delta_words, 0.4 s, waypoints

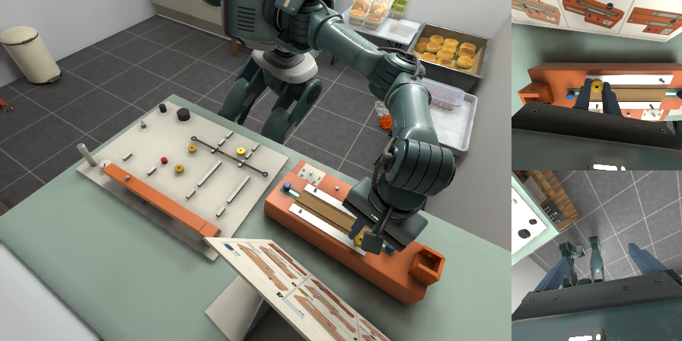R -372 293 911, 0 100 0, -64 0 77, 110. L 208 466 207, -1 100 -2, -65 1 76, 20. Base. Camera 561, 2 79 62, 100 -2 0

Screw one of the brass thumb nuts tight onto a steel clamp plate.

L left 1 down 11 tipaway 0 close 20 B500500500
